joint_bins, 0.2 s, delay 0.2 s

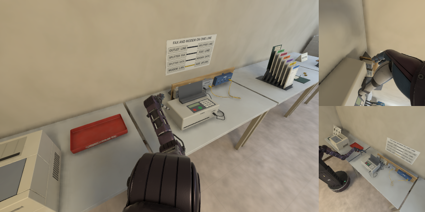R joints -5 37 61 81 -19 -65 -15, 145 -742 167, -62 -45 -64, 56 -83 5, 81, tips 12 -11 103, 18 88 105, 4 90 105, -11 90 102, -24 88 86. Torso joints 685. Base. Head -80 39. Camera 64 -88 678, 14 -77 -63, -98 -17 0

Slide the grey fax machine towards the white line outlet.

150 154 121 103 126 117 136 255 128 128 128 128 128 128 128 128 128 128 128 128 128 128 128 128 128 128 128 128 128
